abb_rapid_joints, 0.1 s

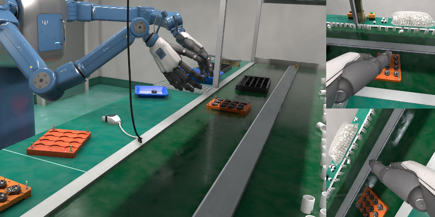R joints 50 13 -30 91 29 -77 125, 944 -3 958, 47 82 -32, 54 -56 -63, 24, tips 95 126 122, 43 166 166, 8 176 177, -28 169 167, -62 146 143. L joints 89 49 -90 98 65 -56 93, 863 183 904, 8 -54 -84, -91 -39 17, 28, tips 95 -126 122, 43 -170 164, 8 -182 173, -27 -166 168, -62 -145 143. Torso joints 239. Camera 1416 -1419 1196, -37 88 -28, 91 40 5
T_ROB_R: MoveAbsJ [50.2,12.9,-30.5,91.2,28.7,-77.2,125.5], vmax, fine, tool0;
T_ROB_R: g_MoveTo 23.5;
T_ROB_R: Set_thumb [95.3,126.4,122.2];
T_ROB_R: Set_index [42.9,166.4,166.0];
T_ROB_R: Set_middle [8.0,176.1,176.6];
T_ROB_R: Set_ring [-27.7,169.0,166.9];
T_ROB_R: Set_little [-62.1,146.0,142.6];
T_ROB_L: MoveAbsJ [88.8,49.0,-90.1,97.8,65.4,-55.7,92.8], vmax, fine, tool0;
T_ROB_L: g_MoveTo 28.5;
T_ROB_L: Set_thumb [94.9,-126.4,122.0];
T_ROB_L: Set_index [43.5,-170.1,164.0];
T_ROB_L: Set_middle [7.6,-182.3,173.3];
T_ROB_L: Set_ring [-27.4,-165.9,168.0];
T_ROB_L: Set_little [-61.8,-144.7,143.3];
Set_torso [239.5];

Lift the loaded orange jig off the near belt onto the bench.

T_ROB_R: MoveAbsJ [54.4,12.1,-35.7,85.1,29.1,-73.7,128.4], vmax, fine, tool0;
T_ROB_R: g_MoveTo 15.6;
T_ROB_R: Set_thumb [89.3,130.4,120.3];
T_ROB_R: Set_index [41.9,161.7,167.9];
T_ROB_R: Set_middle [8.0,171.9,177.9];
T_ROB_R: Set_ring [-26.8,163.2,169.0];
T_ROB_R: Set_little [-61.7,142.9,144.3];
T_ROB_L: MoveAbsJ [87.1,46.9,-88.2,92.5,65.9,-53.0,99.1], vmax, fine, tool0;
T_ROB_L: g_MoveTo 18.5;
T_ROB_L: Set_thumb [87.9,-131.4,120.0];
T_ROB_L: Set_index [42.8,-164.8,166.5];
T_ROB_L: Set_middle [7.6,-176.7,176.2];
T_ROB_L: Set_ring [-26.4,-159.9,171.0];
T_ROB_L: Set_little [-60.8,-140.8,145.3];
Set_torso [240.3];
